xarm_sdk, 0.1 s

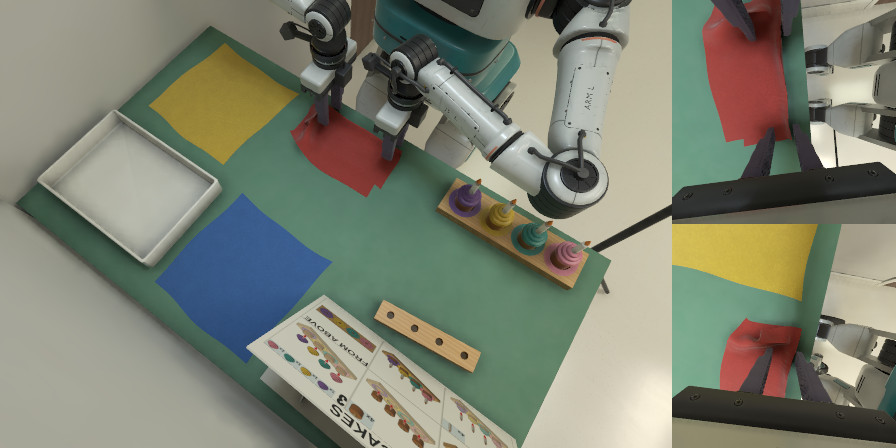R 309 -91 810, 0 0 -100, -100 -10 0, 42. L 293 75 810, 1 0 -100, -99 -10 -1, 33. Base. Camera 749 289 1590, -28 -23 -93, -64 77 0
right.set_servo_cartesian([308.8, -90.6, 810.3, 179.8, -0.1, -84.4])
right.set_gripper_position(278)
left.set_servo_cartesian([292.9, 75.2, 809.9, -179.6, 0.1, -84.2])
left.set_gripper_position(222)
base.move(0.0, 0.0, 0.0)

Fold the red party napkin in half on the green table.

right.set_servo_cartesian([308.8, -90.8, 813.2, 179.8, 0.1, -84.4])
right.set_gripper_position(359)
left.set_servo_cartesian([292.9, 75.2, 811.8, -179.7, 0.1, -84.2])
left.set_gripper_position(336)
base.move(-0.1, 0.0, 0.0)
